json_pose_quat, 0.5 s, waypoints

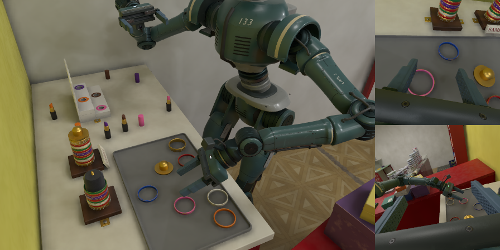R 398 -97 382, 15 99 -7, 99 -15 -8, 110. L 538 279 80, 70 -40 -59, -50 -87 0, 67. Base. Camera 890 762 703, -49 -65 -59, -80 60 0
{"right": {"position": [0.398, -0.097, 0.382], "rotation": [0.465, -0.572, -0.456, -0.500], "gripper": 0.110}, "left": {"position": [0.538, 0.279, 0.080], "rotation": [0.117, 0.861, -0.230, 0.437], "gripper": 0.067}, "base": [0.000, 0.000, 0.000]}

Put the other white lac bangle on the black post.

{"left": {"position": [0.442, 0.340, 0.051], "rotation": [0.117, 0.865, -0.229, 0.430]}}
